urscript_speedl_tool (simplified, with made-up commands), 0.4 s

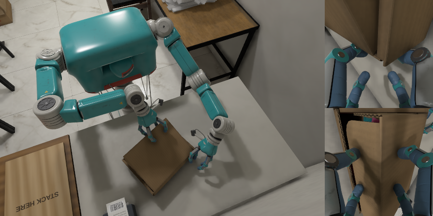R -57 799 321, 32 88 -34, -7 -33 -94, 73, tips 0 -43 123, 44 0 123, 0 43 123, -45 0 123. L 128 894 209, -46 71 -53, -20 50 84, 46, tips 0 29 123, 30 0 124, 0 -30 123, -30 0 123. Base. Camera 944, -3 88 48, 100 3 0

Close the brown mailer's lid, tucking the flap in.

right: speedl(in_tool([-0.007, -0.005, 0.015, -0.02, 0.06, -0.01]), a=5)
right: rq_move(111)
right: set_thumb([0.000, -0.001, 0.002])
right: set_index([-0.003, 0.000, 0.000])
right: set_middle([0.000, 0.000, 0.000])
right: set_ring([0.005, 0.000, 0.000])
left: speedl(in_tool([0.000, 0.000, 0.000, 0.00, 0.00, 0.00]), a=5)
left: rq_move(161)
left: set_thumb([0.000, 0.000, 0.000])
left: set_index([0.000, 0.000, 0.000])
left: set_middle([0.000, 0.000, 0.000])
left: set_ring([0.000, 0.000, 0.000])
set_base([0.000, 0.000, 0.000])
